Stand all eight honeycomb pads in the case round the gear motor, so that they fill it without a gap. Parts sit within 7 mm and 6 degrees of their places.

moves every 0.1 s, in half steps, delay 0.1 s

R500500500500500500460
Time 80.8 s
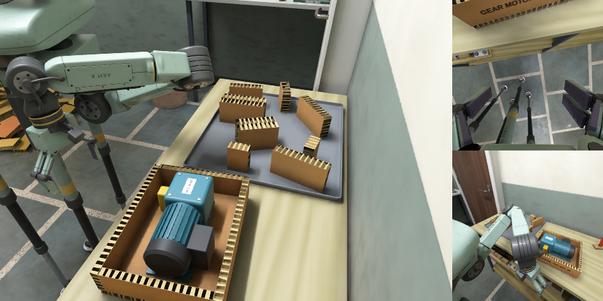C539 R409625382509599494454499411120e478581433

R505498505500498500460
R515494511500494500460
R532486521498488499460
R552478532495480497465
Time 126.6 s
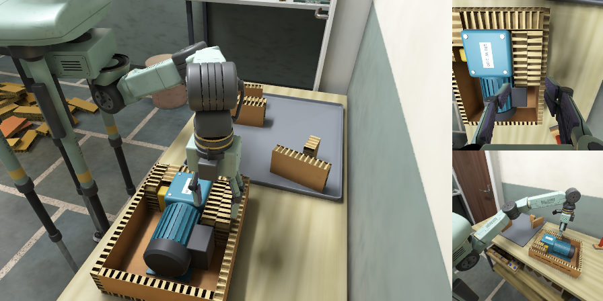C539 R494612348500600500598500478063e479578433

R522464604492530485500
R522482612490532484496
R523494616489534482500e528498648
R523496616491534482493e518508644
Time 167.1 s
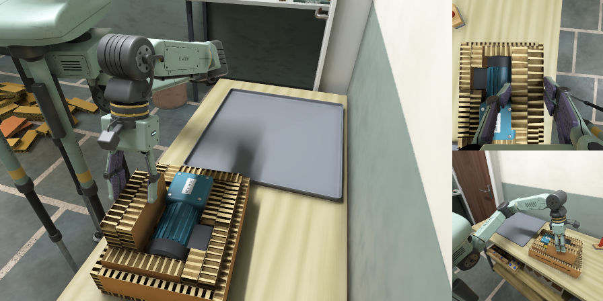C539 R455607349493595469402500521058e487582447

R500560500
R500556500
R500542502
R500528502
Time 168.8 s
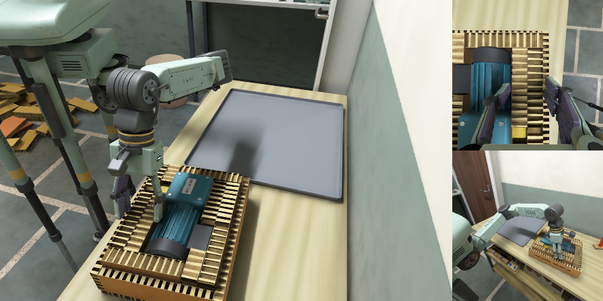C539 R455619349493595469402500521063e490588449

R497424511500500494500
R491410523499498490500
R484410541501498487500
R478422553502498485500e483460515
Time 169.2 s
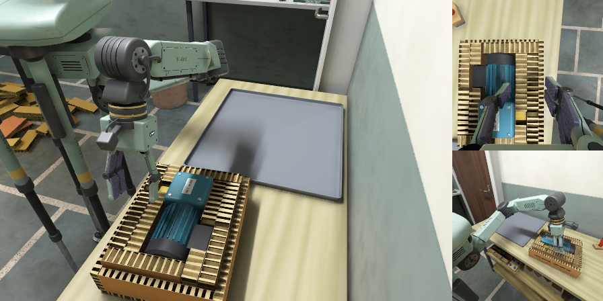C539 R455605352497595469402504521063e487581449

R478438557501498487500e494484510
R482454552502498491500e499492513
R489472538
R491484523
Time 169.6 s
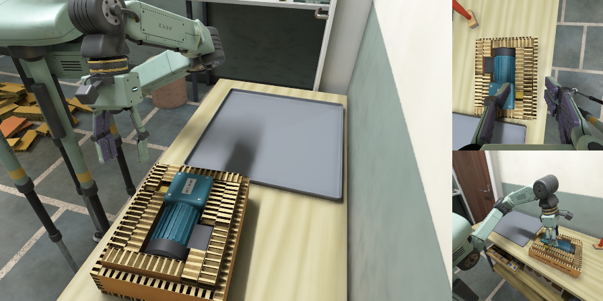C539 R450591363505595470403512520063e485575452

R497494511
R499500504500500500500
hold
hold
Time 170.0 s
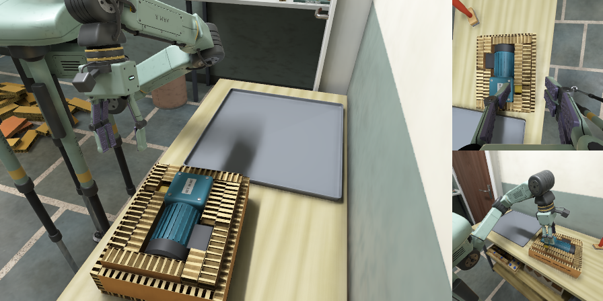C539 R449589366506595470403512520063e484574453

hold
hold
hold
hold
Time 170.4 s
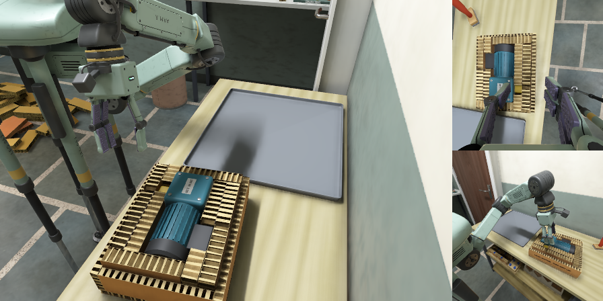C539 R449589366506595470403512520063e484574453

hold
hold
hold
hold
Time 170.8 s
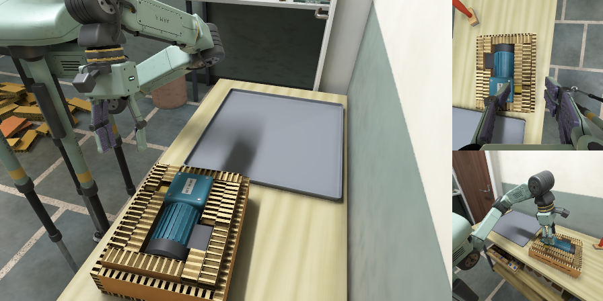C539 R449589366506595470403512520063e484574453

done
